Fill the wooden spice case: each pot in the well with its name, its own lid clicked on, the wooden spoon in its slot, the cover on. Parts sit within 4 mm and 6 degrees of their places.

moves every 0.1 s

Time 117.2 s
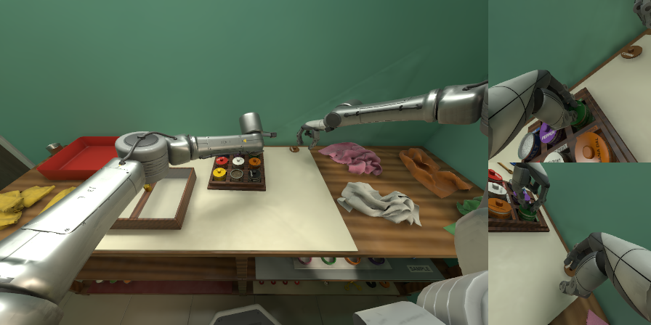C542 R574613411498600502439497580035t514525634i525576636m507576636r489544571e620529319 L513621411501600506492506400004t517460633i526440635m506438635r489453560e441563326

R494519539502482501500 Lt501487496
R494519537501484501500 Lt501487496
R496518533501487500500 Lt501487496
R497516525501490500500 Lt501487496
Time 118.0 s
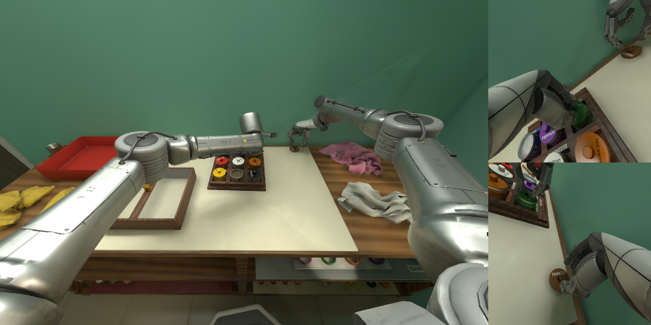C542 R571626432495600503418494556034t515526634i525576636m507576636r489544571e599555335 L513621410501600506493506400004t517460633i526440635m506438635r489453560e441563326

Lt501487496
Lt501487496
Lt501487496
Lt501487496
R500500501 Lt501487496
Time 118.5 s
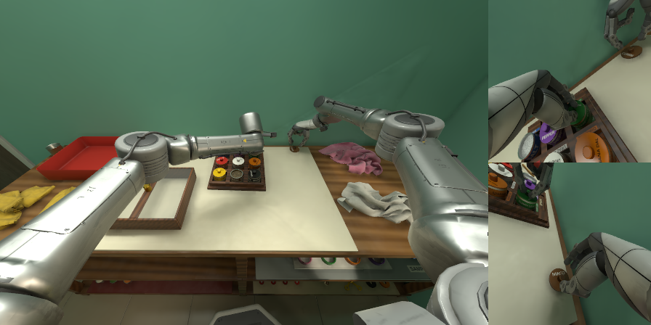C542 R571626432495600503418494557034t515526634i525576636m507576636r489544571e599555335 L513621411501600506492506400004t517460633i526440635m506438635r489453560e441563326

Lt501487496
R499501500 Lt501487496
Lt501487496
Lt501487496
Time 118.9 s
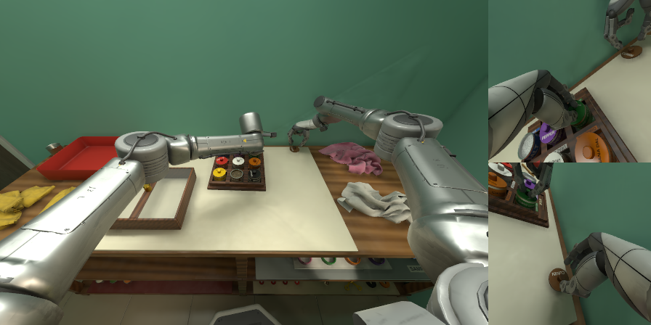C542 R571626432495600503418494557034t515526634i525576636m507576636r489544571e599555335 L513621411501600506493506400004t517460633i526440635m506438635r489453560e441563326

R500503500t500502500i500496500m500497500 L499511499t500492498i499504499m500505499
R500511500t501506500i500492500m500493500 L499504499t500499500i500501500m500501500
R500517500t501509500i500490499m500490499 L499499499t500501500i500499500m500499500
R500515500t502510500m500489499 L499499499
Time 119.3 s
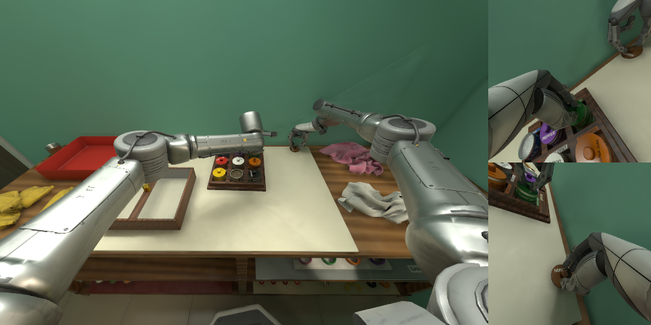C542 R571631432495600503418494557018t516533634i526567635m507567635r489544571e597558334 L513620410501600505493505400007t517461633i527439635m506437635r489453560e440562325

R500508498t501508500i500494500m500495500 L498494498t500501500i500499500m500499500
R499503497t500503500m500496500 L495482498i500499500m500498500
Ri500499500m500501500 L485474500501498500500t499504500i500496500m500496500e491484502
Rt500504499i499498499m500498499r500500499 L466479504500496500500t499509500i500489500m500491500r500502504e479485501
